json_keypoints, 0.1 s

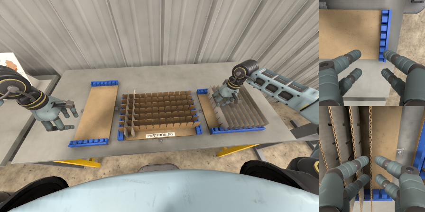R 453 -371 85, -1 0 -100, -1 100 0, 9, tips 18 -13 131, 19 13 131, -19 13 131, -19 -12 131. L 339 355 181, 0 0 -100, -100 -2 0, 34, tips 19 25 131, 19 -25 131, -19 -25 131, -19 25 131. Base. Head -4 57. Camera 122 -5 594, 54 -4 -84, -7 -100 0
{"right": {"points": [453.2, -370.7, 205.1, 452.7, -384.9, 85.1, 452.4, -356.1, 85.1], "thumb": [18.4, -12.6, 130.8], "index": [18.6, 12.5, 131.2], "middle": [-18.6, 13.0, 131.2], "ring": [-18.6, -12.3, 131.3]}, "left": {"points": [339.6, 355.0, 301.5, 312.2, 355.0, 181.5, 366.6, 355.9, 181.4], "thumb": [18.8, 25.5, 131.0], "index": [18.6, -25.1, 130.8], "middle": [-18.6, -25.4, 130.8], "ring": [-18.6, 25.4, 131.1]}, "base": [0.0, 0.0, 0.000], "head": [-0.070, 0.997]}

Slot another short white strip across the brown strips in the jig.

{"right": {"points": [453.6, -370.6, 191.1, 453.1, -381.0, 71.1, 452.9, -360.1, 71.1], "thumb": [18.4, -8.6, 130.8], "index": [18.6, 7.5, 131.2], "middle": [-18.6, 8.0, 131.2], "ring": [-18.6, -6.3, 131.3]}, "left": {"points": [339.7, 354.6, 301.5, 312.3, 354.7, 181.6, 366.6, 355.6, 181.5], "index": [18.6, -25.3, 130.7], "middle": [-18.6, -25.6, 130.7], "ring": [-18.6, 25.5, 131.0]}}
